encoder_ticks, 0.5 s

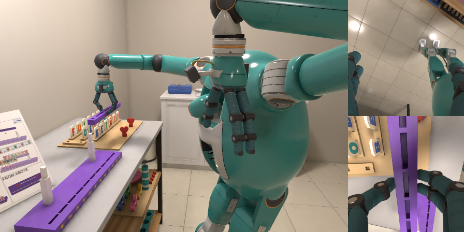R joints 65 84 -49 88 93 -93 -135, 465 -456 184, 0 -1 -100, -91 42 0, 26, tips 0 -22 145, 12 21 146, -12 21 146. L joints 113 112 -78 131 -60 99 -45, 272 354 325, 0 0 -100, 0 -100 0, 126, tips 0 75 145, 12 -74 147, -12 -74 147. Torso joints 479. Base. Camera 505 760 488, -29 -92 -27, -95 31 0
2784,3003,1494,3051,3101,985,513,26,0,-22,145,12,21,146,-12,21,146,3333,3322,1166,3535,1364,3173,1536,126,0,75,145,12,-74,147,-12,-74,147,479,0,0,2048

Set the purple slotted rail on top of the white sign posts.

2888,2866,1492,3102,3078,899,710,11,0,3,134,12,3,139,-12,2,139,3333,3323,1166,3536,1364,3173,1536,126,0,75,145,12,-74,147,-12,-74,147,479,0,0,2048
